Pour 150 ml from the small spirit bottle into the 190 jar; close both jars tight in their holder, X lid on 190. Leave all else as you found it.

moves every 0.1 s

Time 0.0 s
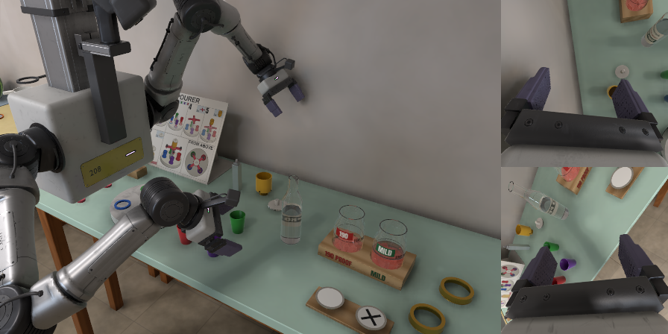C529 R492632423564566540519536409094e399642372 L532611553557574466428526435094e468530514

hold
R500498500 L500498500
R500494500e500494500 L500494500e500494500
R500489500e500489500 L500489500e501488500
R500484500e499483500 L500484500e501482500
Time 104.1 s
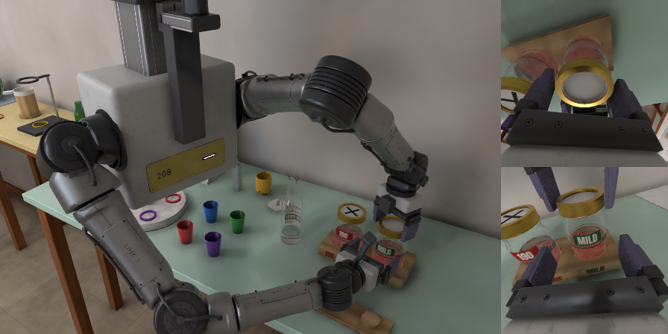C529 R579663440569510572572499431094e467655388 L591654452500600500557499418082e539554418

L500499500500449501500
L500500500500457500500e499502499
L500500500501468500460
L500500500500482500460
L500500500500494500460
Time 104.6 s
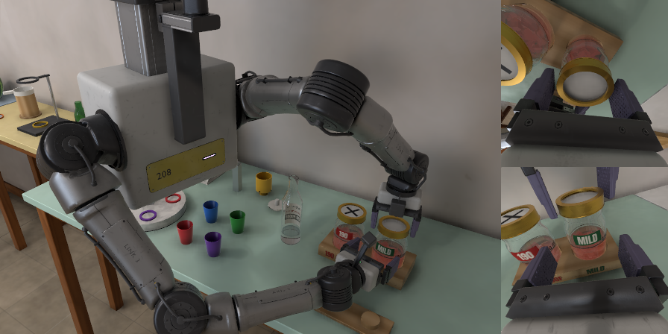C529 R579663440569510572572499431094e467655388 L591653452500600500593500463080e538555417

L500500500500499500500
L500500500500500500460
L500500500500500500490
L500500500500500500490
L500500500500500500490
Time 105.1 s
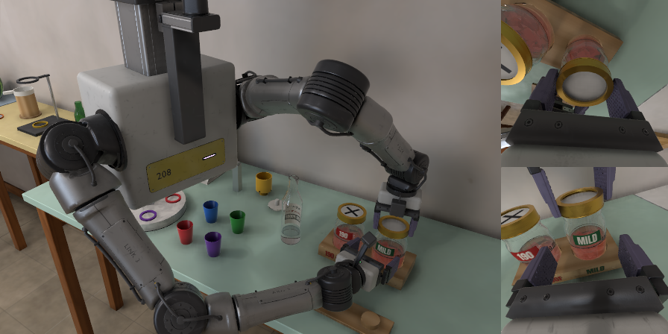C529 R579663440569510572572499431094e467655388 L591653452500600500593500463073e538555417

hold
hold
hold
hold
hold
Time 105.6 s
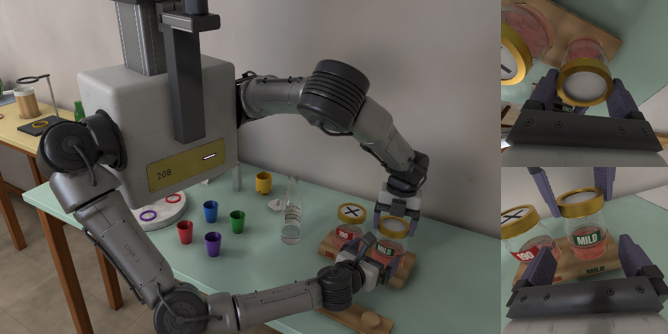C529 R579663440569510572572499431094e467655388 L591653452500600500593500463072e538555417

hold
hold
hold
hold
L499502500500507500500
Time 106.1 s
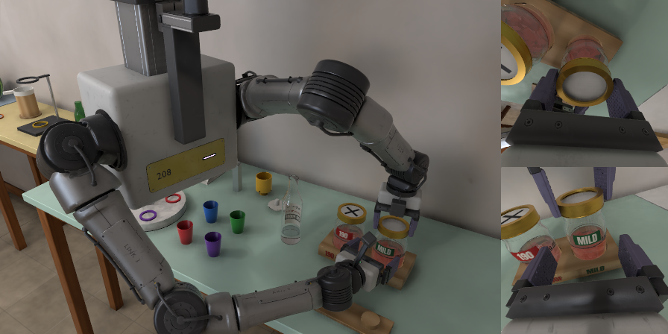C529 R579663440569510572572499431094e467655388 L591653452500600500593500463072e538555417

L499504500500516500500
L500504500500531500500
L500504501500545500500e505498503
L500505500500553500500
L500505500500555500500
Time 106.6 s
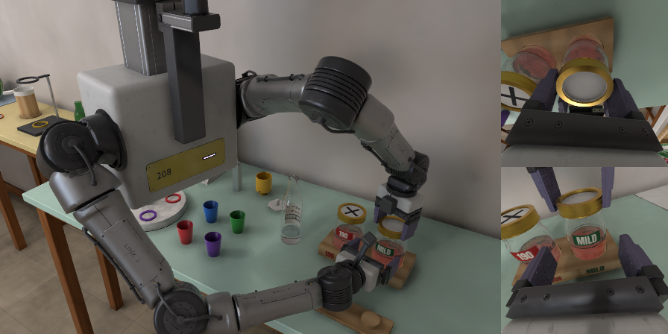C529 R579663440569510572572499431094e467655388 L591654452500600500547501412072e539554418

L500505500499556500500
L500505500499555500500e505498503
L500505500500555500500e506498504
L500505499499551500500
Re502495492 L500504499499533500500
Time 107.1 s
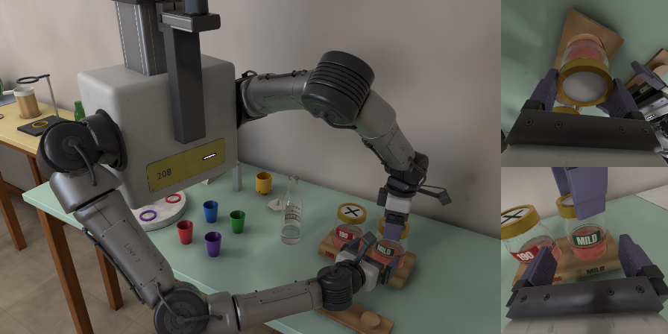C529 R579663440569510572572499431094e467655388 L591654452500600500458500409072e540552419

Re504490485 L500504499499514500500
Re505487482
Re506486484
Re506486486
R502501502e507489493 L500504499500506500500
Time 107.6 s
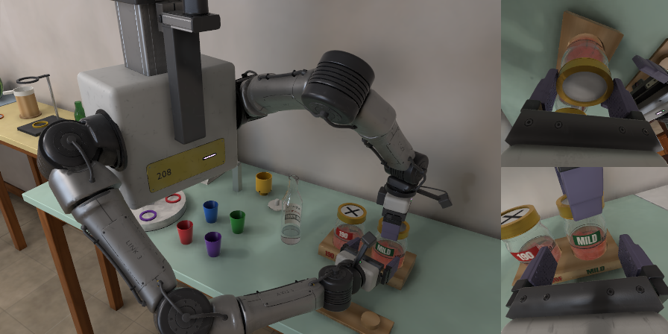C529 R579663440569510572572499431094e470649380 L591654452500600500452500412072e540552419

R510503510e512494508 L500504499500526500500
R518504519 L500505499499545500500
R523505524 L500505499499553501500
R522506523 L499505499500552500500e506497504
R521507522 L499505499500544500500
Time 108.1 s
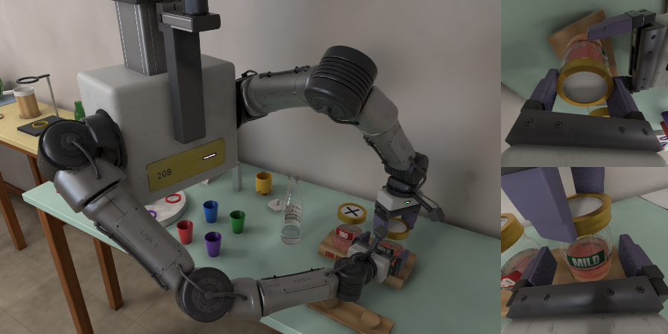C529 R589665450569510572572499431094e479647391 L591654452501600500404501471072e541551420

R518505518500501501460 L499504499500532501500
R509503510500501501460 L498504499500517501500
R502501502500500500460e504497502 L498504499
hold
R499500499500500500460
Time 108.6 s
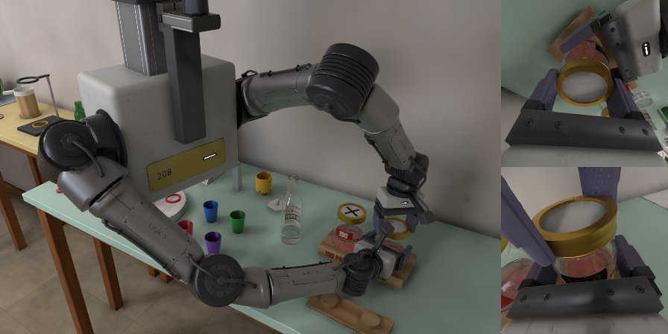C529 R593666453569510572572499431082e484645399 L591654452500600500400500492072e542550421

R499500501500500500490
R499500501500500500490 L498504499500502500500
R499500501500500500490 L498504499500507500500
L498504499500512501500
L498504499500514501500
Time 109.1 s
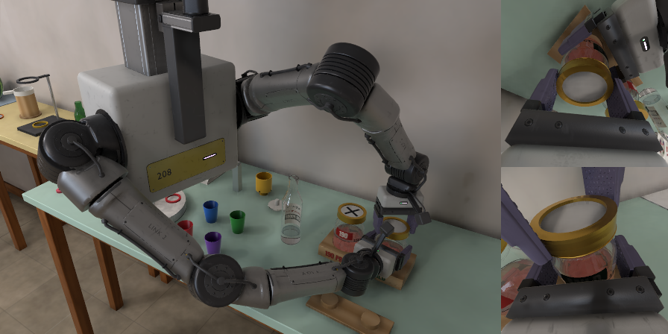C529 R593666453569510571572499430082e483645399 L591654452500600500400500503072e542550421

L498504499500515500500
L498504499500514500500
L498504499500513501500
L498504499500513501500
L498504499500513500500
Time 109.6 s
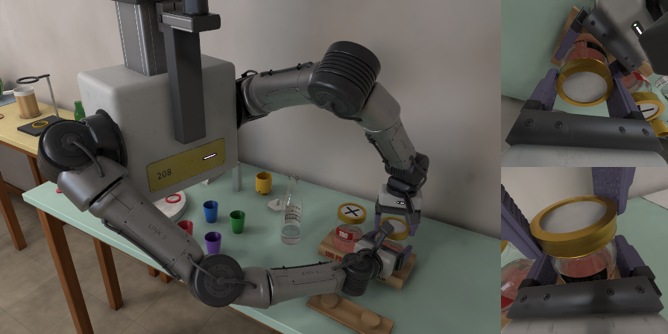C529 R593666453569510571572499430082e483645399 L591654452500600500404500526072e543549422

L498504499500512500500
L498504499500513500500
L498504499500515500500
L498504500500515500500
R499500500500499500500 L500500501500496500500
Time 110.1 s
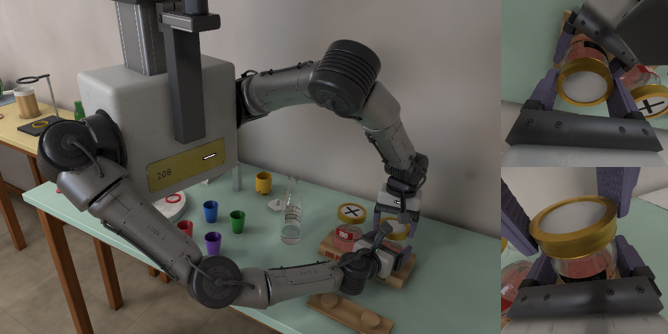C529 R593666453572510569569500428082e483645399 L591654452501600500409501541073e543549422

L500500500
hold
hold
hold
hold
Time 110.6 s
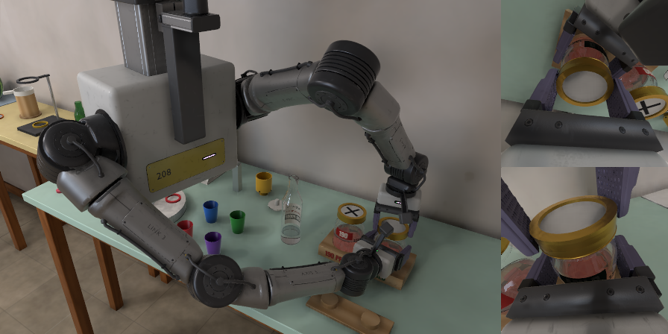C529 R592666453569510571572500430082e483645399 L591654452500600500407500536072e543549422

hold
hold
hold
hold
hold
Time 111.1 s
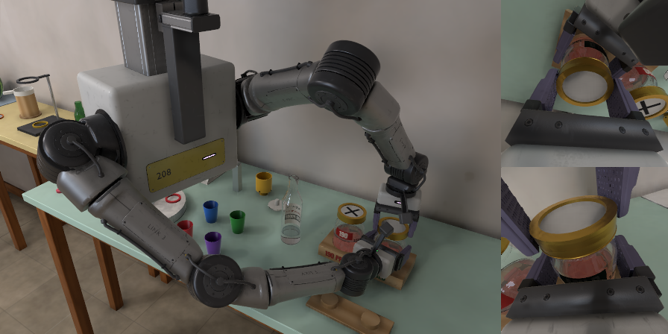C529 R592666453569510571572500430082e483645399 L591654452500600500407500536072e543549422

hold
hold
hold
hold
hold
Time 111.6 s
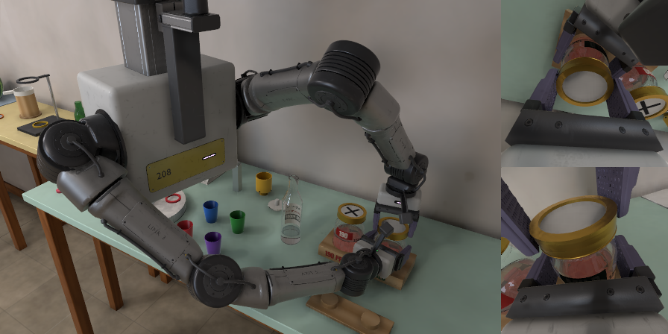C529 R592666453569510571572500430082e483645399 L591654452500600500407500536072e543549422

hold
hold
hold
hold
hold
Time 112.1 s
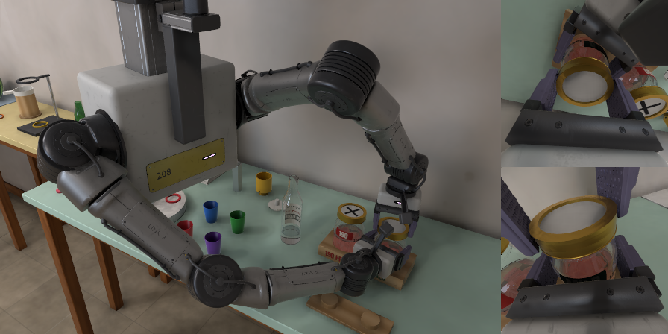C529 R592666453569510571572500430082e483645399 L591654452500600500407500536072e543549422

hold
L501500500500499500500
L501500500500501500500
L501500500500503500500
L501500499500504500500
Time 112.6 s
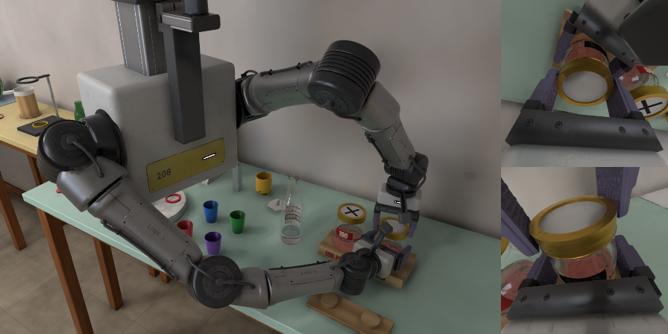C529 R593666453571510570570500429082e483645399 L591654452500600500408500538072e543549422

L501500499500505500500
L500500499500506500500
L500500500500507500500
L500500500500508500500
hold
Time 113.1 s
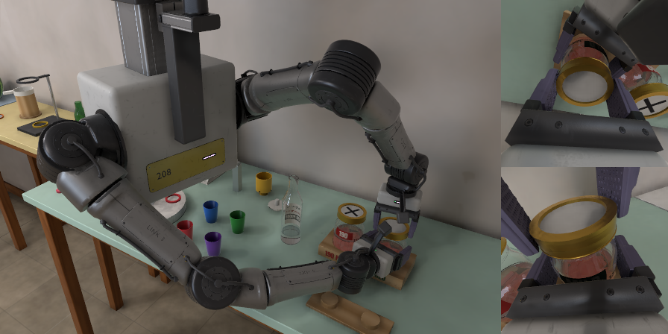C529 R593666453573510567567500426082e482646399 L591654452501600500410501543072e543549422

hold
hold
hold
hold
hold
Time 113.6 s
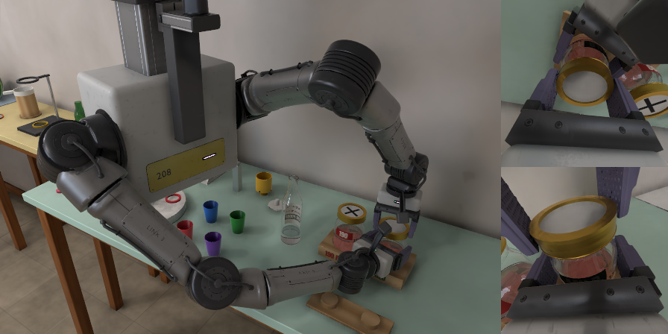C529 R593666453574510567567500426082e482646399 L591654452501600500410501543072e543549422

hold
hold
hold
hold
hold
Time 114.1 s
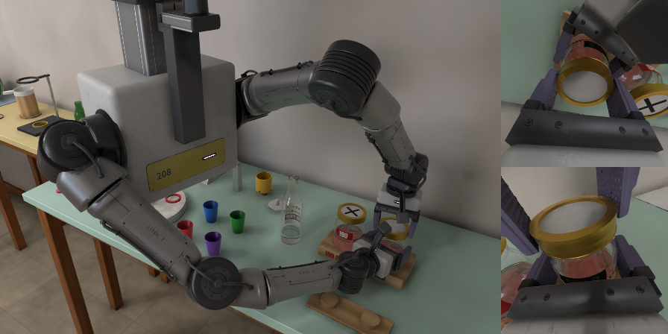C529 R593666453574510567567500426082e482646399 L591654452501600500410501543072e543549422

hold
hold
hold
hold
hold
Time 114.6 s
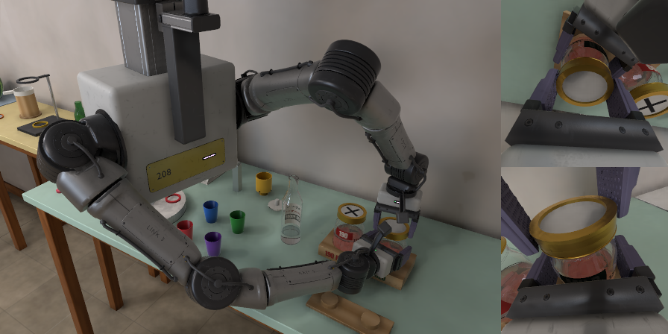C529 R593666453574510567567500426082e482646399 L591654452501600500410501543072e543549422

hold
hold
hold
hold
hold
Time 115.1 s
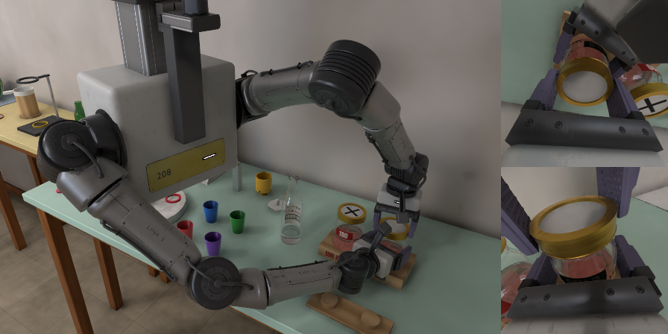C529 R593666453574510567567500426082e482646399 L591654452501600500410501543072e543549422

hold
hold
hold
hold
hold
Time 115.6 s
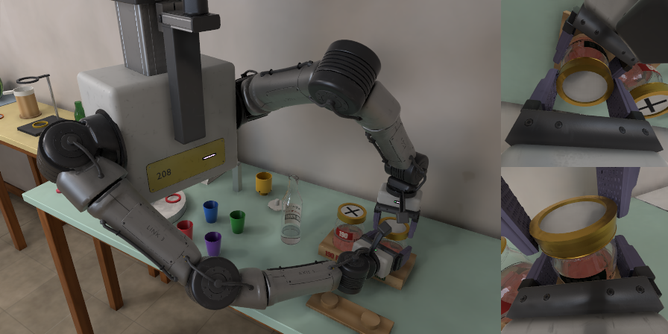C529 R593666453573510567567500426082e482646399 L591654452501600500410501543072e543549422

hold
hold
hold
hold
hold
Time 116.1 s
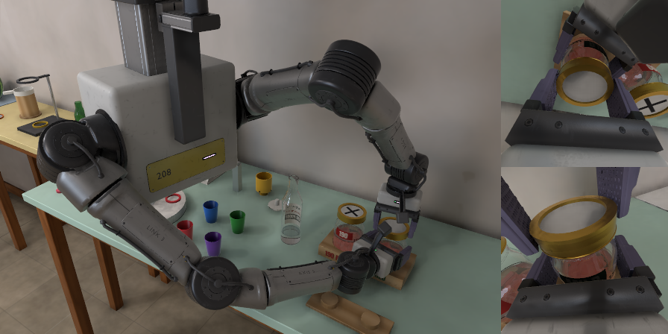C529 R593666453573510567567500426082e482646399 L591654452501600500410501543072e543549422

hold
hold
hold
hold
hold
